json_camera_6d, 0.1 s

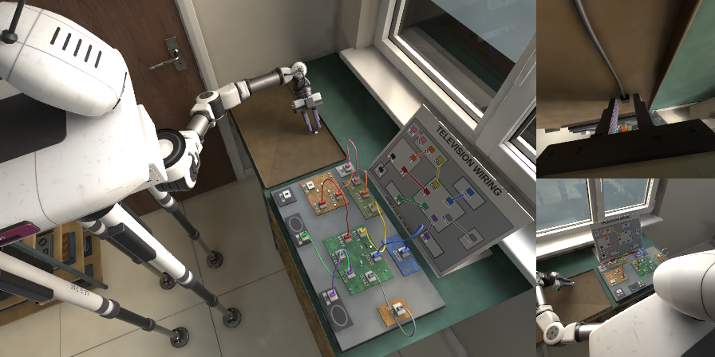R 183 -207 1289, 33 92 21, 93 -35 11, 27. Base. Camera 1006, -11 -54 -83
{"arm": {"position": [0.183, -0.207, 1.289], "rotation": [-0.173, -0.163, 0.971, 0.929, -0.355, 0.106], "gripper": 0.027}, "base": [0.000, 0.000, 0.000]}

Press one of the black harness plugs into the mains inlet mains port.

{"arm": {"position": [0.183, -0.205, 1.290], "rotation": [-0.159, -0.170, 0.973, 0.938, -0.332, 0.096], "gripper": 0.027}, "base": [0.000, 0.000, 0.000]}
